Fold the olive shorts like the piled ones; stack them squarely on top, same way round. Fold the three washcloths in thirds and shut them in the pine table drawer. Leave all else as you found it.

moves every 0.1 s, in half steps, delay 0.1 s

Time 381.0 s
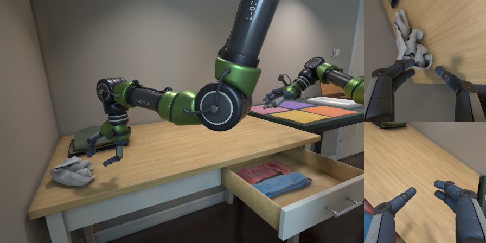C516 R598549486435555553539464585036t500473645i512526647m488526646e650528386 L430574406439579507578561490036t500527645i512473646m488474646e525524360

L495516505501464496500t500495499m500504500
L494516507501462496500t500499500m500502500
L492516506501462496500t500495499i500503499m500503499
L494518507501462498500t500501500i500501500m500499500
L495516505501468498500m500499500
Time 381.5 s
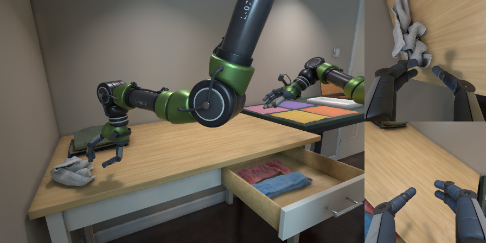C516 R598549486435555553539464585036t500473645i512526647m488526646e650528386 L429577407441580493580560509027t500522645i512477646m488478646e521522364

L496512505501474498500
L499506502501484498500t500501501
hold
L502500499500496500500
hold
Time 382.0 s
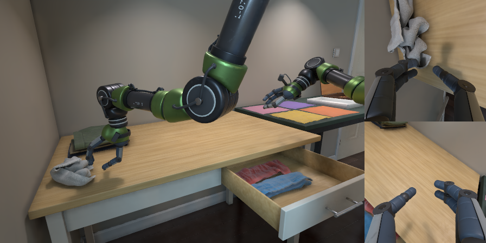C516 R598549486435555553539464585036t500473645i512526647m488526646e650528386 L428579408443581485578559521030t500524646i512477646m488477646e519521365

hold
hold
L498492499501504498500t500504500i500496501m500496501
L493486502501508498500t500506500i500494501m500494501
L486476504501512496500i500495500m500495500
L481470507500518494500
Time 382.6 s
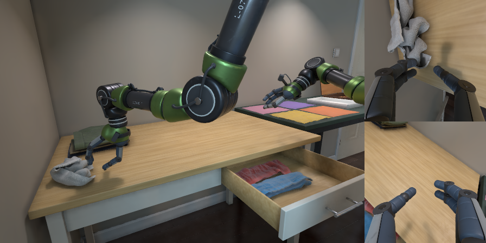C516 R598549486435555553539464585036t500473645i512526647m488526646e650528386 L428578408443581486579558520037t500528646i512474647m488473647e518521366

L475466509500520492500
L470468510500522492500
L468472512500522492500
L464476511500522492500
L461480512500524492500
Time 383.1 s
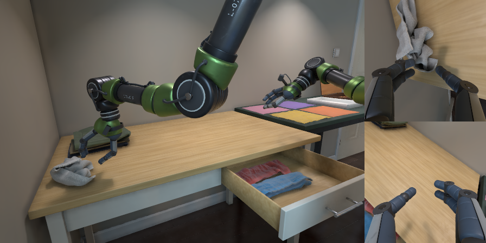C516 R598549486435555553539464585036t500473645i512526647m488526646e650528386 L422573411446584494584554509041t500530646i512472646m488472646e511517368

L461484512502524492500
L459490513502526492500
L459496511502524492500
L459504511500518494500
L461510512
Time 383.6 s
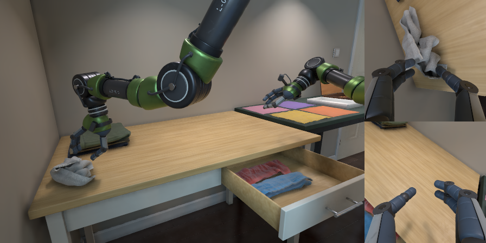C516 R598549486435555553539464585036t500473645i512526647m488526646e650528386 L414571413451587503587549495041t500530646i512472646m488472646e501511371

L466518509
L471524506
L480526505
L487522503
L494514500
